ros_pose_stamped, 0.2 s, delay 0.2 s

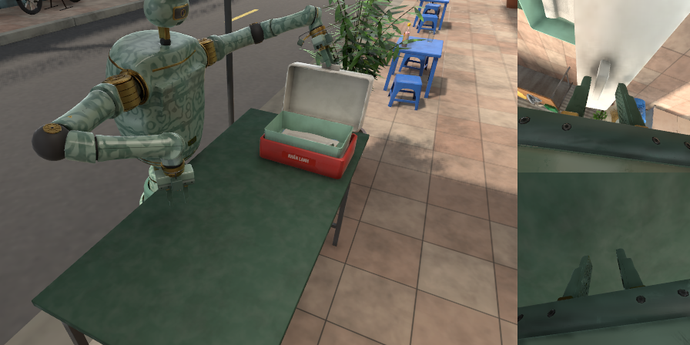R 336 -340 114, 0 1 -100, 70 72 1, 36. L 562 486 355, 55 -16 -82, 1 98 -18, 36. Base. Camera 927 -1007 854, -34 73 -59, 90 43 2
right_pose: {position: {x: 0.3356, y: -0.3395, z: 0.1144}, orientation: {x: -0.375, y: -0.927, z: -0.004, w: 0.000}}
right_gripper: {position: 0.0363}
left_pose: {position: {x: 0.5618, y: 0.4865, z: 0.3552}, orientation: {x: -0.020, y: 0.955, z: -0.089, w: 0.284}}
left_gripper: {position: 0.0363}
base: {forward: 0.0000, left: 0.0000, turn_left: 0.000}

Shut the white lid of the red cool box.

left_pose: {position: {x: 0.5616, y: 0.4805, z: 0.3548}, orientation: {x: -0.019, y: 0.955, z: -0.085, w: 0.285}}
